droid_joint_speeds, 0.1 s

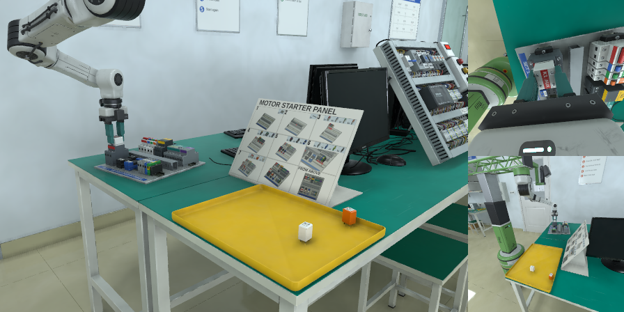R joints -114 77 110 83 -79 -68 106, 497 455 109, 0 0 -100, 98 20 0, 35. Torso joints 506. Base. Camera -68 -880 418, 63 73 -26, 75 -66 0

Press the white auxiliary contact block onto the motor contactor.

[0.00, 0.00, 0.00, 0.00, 0.00, 0.00, 0.00, 0.52, 0.000, 0.000, 0.000, 0.00]
